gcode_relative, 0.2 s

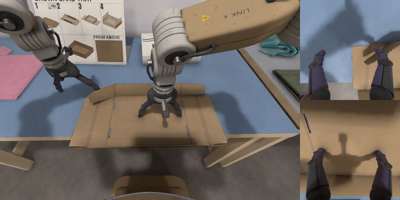R 367 -35 815, 0 0 -100, -2 100 0, 126, tips 0 -75 146, 0 74 146. L 457 281 855, 15 1 -99, 2 -100 -1, 126, tips 0 75 146, 0 -74 147. Base. Head 0 52. Camera 109 2 1235, 61 0 -79, 0 -100 0

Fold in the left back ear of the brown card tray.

T1 G91 G1 X0.0 Y0.0 Z0.0 A0.0 B0.0 C0.0 S117.7
T2 G91 G1 X-8.5 Y-7.2 Z2.4
